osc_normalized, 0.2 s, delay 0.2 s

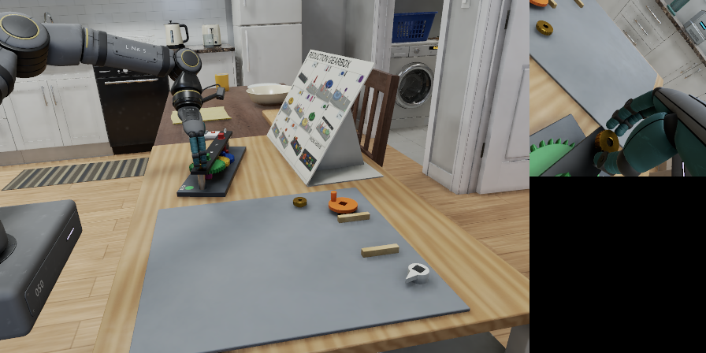R 423 248 82, 0 0 -100, -1 -100 0, 29, tips 13 18 105, 20 59 106, 6 60 106. Base. Camera 437 -544 363, 15 91 -39, 98 -18 -4

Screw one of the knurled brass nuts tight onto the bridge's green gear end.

[0.001, -0.001, 0.002, 0.002, -0.004, 0.656, 0.13, 0.000, 0.000, 0.000, 0.000, 0.000, 0.000, 0.000, 0.000, 0.000, 0.000, 0.000, 0.000]
